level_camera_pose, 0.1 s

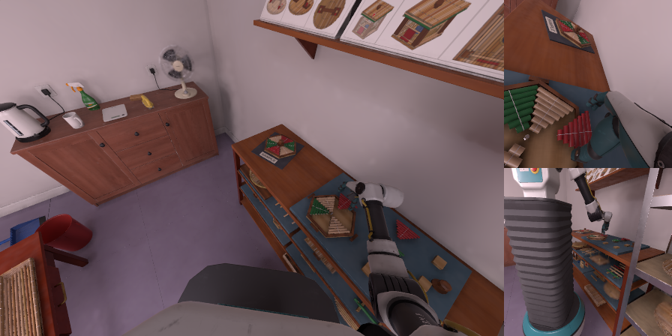R 440 695 410, 0 100 0, -6 0 100, 86, tips 15 -4 124, 24 98 126, 6 98 125, -10 40 65, -21 39 58. Base. Camera 1559, 0 76 65, 100 0 0
R610674353500600500494500600086t500500500i500500500m500500500r500500500l500500500 B500500500

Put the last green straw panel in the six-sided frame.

R612671352500600498494502600086i500500499m500501500r500500501
